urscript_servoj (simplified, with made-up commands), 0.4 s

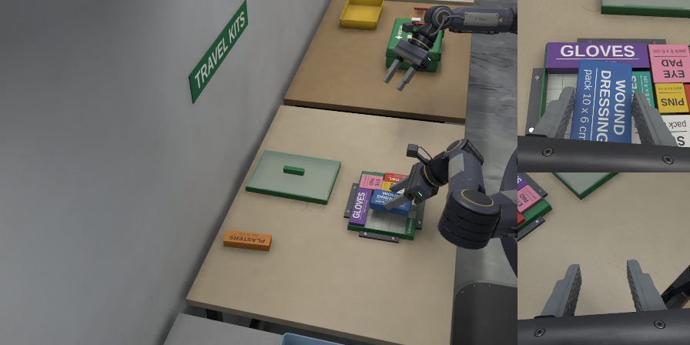R joints 80 58 97 100 128 -59 -35, 501 -300 166, 46 55 -70, 77 -64 0, 46. L joints 35 58 68 134 56 -73 96, 452 102 70, 68 -7 -73, -11 -99 0, 57. Torso joints 459. Base. Camera 398 1289 1117, 25 -73 -63, -96 -28 -6
right: servoj([1.4043, 1.0155, 1.6911, 1.7444, 2.2392, -1.0257, -0.6161])
right: rq_move(149)
left: servoj([0.6155, 1.0170, 1.1936, 2.3419, 0.9746, -1.2823, 1.6825])
left: rq_move(122)
set_torso([0.459])
set_base([0.000, 0.000, 0.0000])

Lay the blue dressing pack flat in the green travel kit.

right: servoj([1.4037, 1.0150, 1.6902, 1.7444, 2.2384, -1.0252, -0.6154])
left: servoj([0.7195, 0.9741, 1.1921, 2.3520, 0.9629, -1.2601, 1.7011])
left: rq_move(127)
set_base([0.000, 0.000, 0.0001])
